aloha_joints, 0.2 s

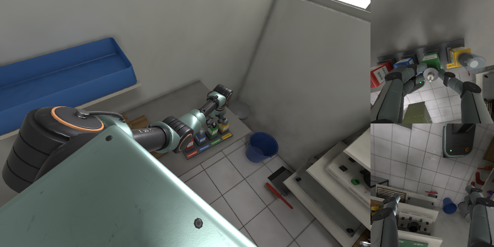R joints -6 77 124 76 -92 -57, 376 -404 367, 0 0 -100, 0 100 0, 126, tips 0 -75 146, 12 74 147, -12 74 147. L joints 37 1 49 0 -85 143, 602 244 145, 0 0 -100, 81 -59 0, 21, tips 0 19 145, 12 -18 146, -12 -21 146. Torso joints 924. Base. Head 40 55. Camera 109 45 875, 44 37 -82, 64 -77 0
[0.642, 0.011, 0.851, 0.004, -1.488, 2.502, 0.17, 0.000, 0.019, 0.145, 0.012, -0.018, 0.146, -0.012, -0.021, 0.146, -0.104, 1.342, 2.160, 1.324, -1.609, -0.999, 1.00, 0.000, -0.075, 0.146, 0.012, 0.074, 0.147, -0.012, 0.074, 0.147, 0.924, 0.000, 0.000, 0.000, 0.696, 0.961]

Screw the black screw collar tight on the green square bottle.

[0.639, 0.010, 0.857, 0.007, -1.488, 2.384, 0.04, 0.000, -0.001, 0.135, 0.012, -0.003, 0.140, -0.012, -0.004, 0.139, -0.106, 1.345, 2.160, 1.325, -1.607, -0.998, 1.00, 0.000, -0.075, 0.146, 0.012, 0.074, 0.147, -0.012, 0.074, 0.147, 0.924, 0.000, 0.000, 0.000, 0.694, 0.961]
